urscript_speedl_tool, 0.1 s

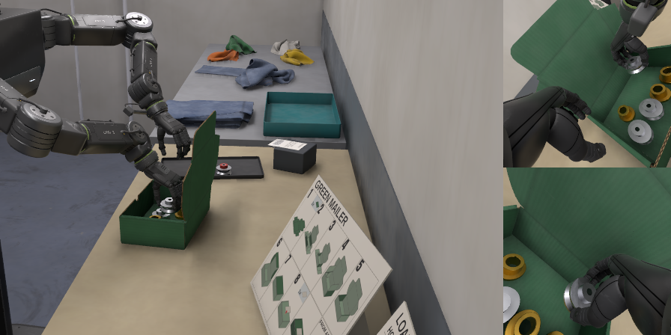R -203 693 1550, 0 100 1, 98 0 -18, 42, tips 12 13 104, 18 68 105, 4 67 106, -11 60 103, -23 61 92. L -217 624 1741, 6 100 -4, -83 7 56, 47, tips 12 -9 104, 18 -68 105, 4 -69 106, -11 -69 102, -23 -71 92. Base. Camera 787, 1 36 93, 100 -2 0

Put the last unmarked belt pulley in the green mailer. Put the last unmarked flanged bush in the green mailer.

speedl(in_tool([0.000, -0.001, 0.119, 0.00, 0.00, 0.00]), a=5) # right
rq_move(170) # right
set_thumb([0.000, 0.000, 0.000]) # right
set_index([0.000, 0.000, 0.000]) # right
set_middle([0.000, 0.000, 0.000]) # right
set_ring([0.000, 0.000, 0.000]) # right
set_little([0.000, 0.000, 0.000]) # right
speedl(in_tool([-0.003, 0.019, -0.008, 0.04, 0.03, 0.06]), a=5) # left
rq_move(107) # left
set_thumb([0.000, 0.000, 0.000]) # left
set_index([0.000, 0.000, 0.000]) # left
set_middle([0.000, 0.000, 0.000]) # left
set_ring([0.000, 0.000, 0.000]) # left
set_little([0.000, 0.000, 0.000]) # left
set_base([0.000, 0.000, 0.00])
